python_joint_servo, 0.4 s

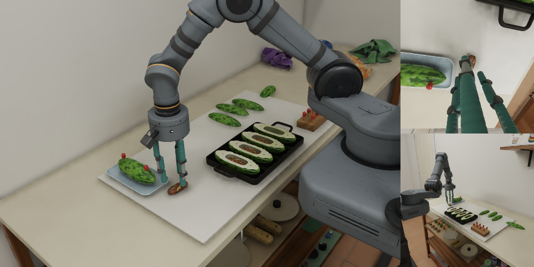R joints 23 -64 42 100 -12 45 66, 500 194 59, 0 0 -100, -59 -80 0, 48. Torso joints 807. Base. Camera -132 727 671, 61 -61 -51, -73 -68 -6
arm.servo_j([0.400, -1.118, 0.728, 1.740, -0.213, 0.784, 1.158])
arm.gripper.move(0.048)
torso.move(0.807)
base.move(0.000, 0.000, 0.000)

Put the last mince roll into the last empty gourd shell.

arm.servo_j([0.399, -1.117, 0.737, 1.738, -0.211, 0.778, 1.163])
